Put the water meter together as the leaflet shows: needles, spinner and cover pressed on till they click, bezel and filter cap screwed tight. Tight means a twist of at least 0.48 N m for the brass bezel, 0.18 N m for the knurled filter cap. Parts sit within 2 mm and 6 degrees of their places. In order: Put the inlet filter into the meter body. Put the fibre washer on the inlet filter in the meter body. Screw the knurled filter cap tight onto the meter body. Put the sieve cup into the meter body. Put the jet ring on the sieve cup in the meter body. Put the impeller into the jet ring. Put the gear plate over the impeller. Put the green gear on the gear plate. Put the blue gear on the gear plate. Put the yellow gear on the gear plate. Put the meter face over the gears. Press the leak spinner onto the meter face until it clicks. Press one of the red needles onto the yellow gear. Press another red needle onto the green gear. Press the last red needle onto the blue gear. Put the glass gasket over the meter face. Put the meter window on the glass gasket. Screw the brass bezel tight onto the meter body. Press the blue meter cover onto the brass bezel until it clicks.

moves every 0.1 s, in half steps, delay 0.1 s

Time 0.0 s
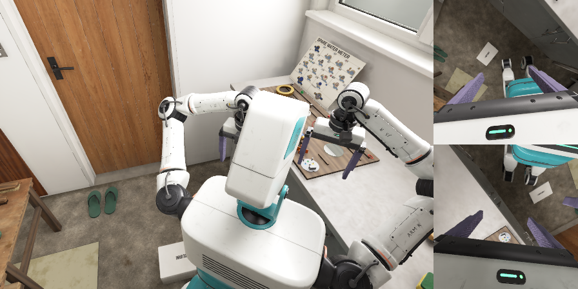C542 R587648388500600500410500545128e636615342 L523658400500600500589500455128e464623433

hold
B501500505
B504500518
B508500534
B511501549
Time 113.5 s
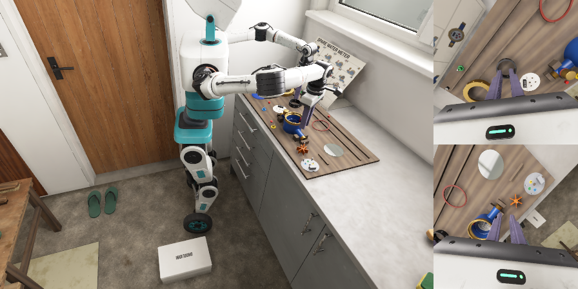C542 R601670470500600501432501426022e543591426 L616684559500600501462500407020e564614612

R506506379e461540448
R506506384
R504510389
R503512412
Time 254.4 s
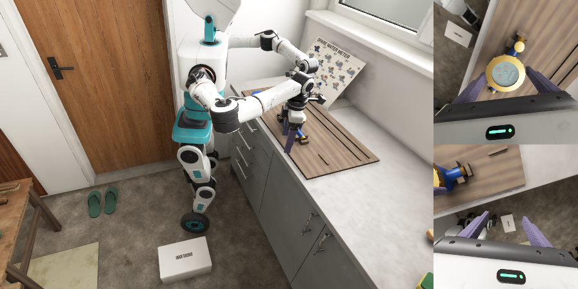C542 R573666440501600500486500401095e508606402 L599679502500600500552500585115e568610570

L500500500500390500500
L500500500500390500500
L500500500500396500500
L500500500500406500500
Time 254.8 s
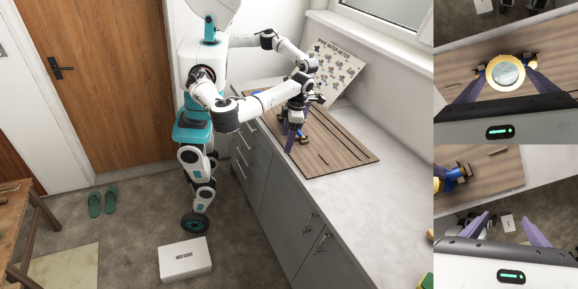C542 R573666440501600500486500401095e508606402 L599680502500600500473500596115e567609570

L498500501500432500482
L497500499500470500500
L500500500
L500500500500500500500
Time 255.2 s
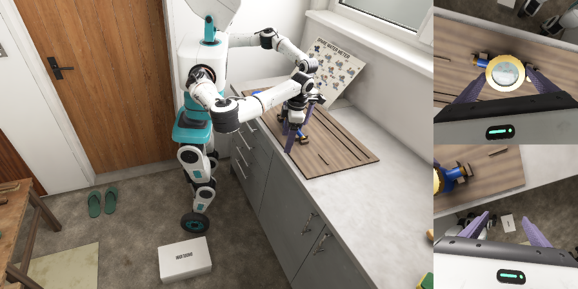C542 R573666440501600500486500401095e508606402 L599680502500600500437500578107e567608570

hold
L499500503501500502500
L499500503501520502500
L499500503501554502500
L499500503501582502500
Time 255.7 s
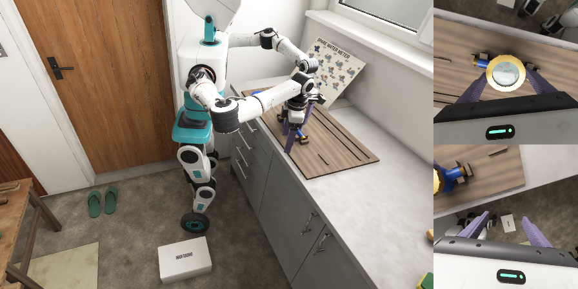C542 R573666440501600500486500401095e508606402 L599680502500600500442500581105e567608570

L499500503502598499500
L499500503502608499500
L499500503502610499500
L501500502502610499500
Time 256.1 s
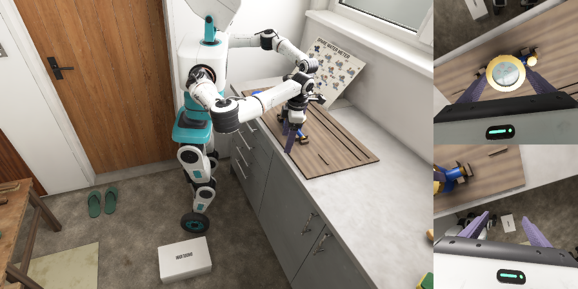C542 R573666440500600500486500401095e508606402 L599680502500600500508500600105e568610570

L501500502502610499500
L501500502502610499500
L501500502502610499500
L501500502502610499500
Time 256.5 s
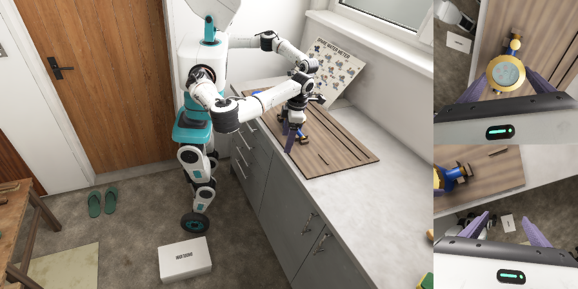C542 R573666440501600500486500401095e508606402 L599680502500600500579500561105e568611570

L501500502501608497500
L501500502501608497500
L501500502501610497500
L501500502499610498500
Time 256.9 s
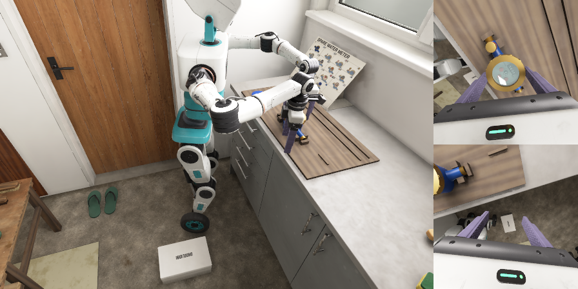C542 R573666440501600500486500401095e508606402 L599680502499600500599501483105e568613570

L501500502499610498500
L501500502499610498500
L501500502499610498500
L501500502499608498500
